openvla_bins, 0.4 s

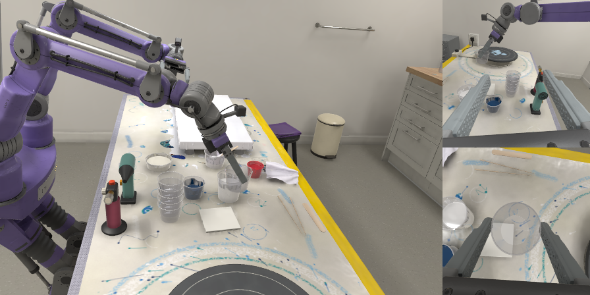R 47 63 950, 44 74 51, 23 45 -86, 72. L -165 -250 1237, 12 55 -82, -94 -22 -28, 80. Camera 682, 9 -89 -45

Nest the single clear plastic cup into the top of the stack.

60 110 135 128 125 127 223 128 128 128 128 128 128 255
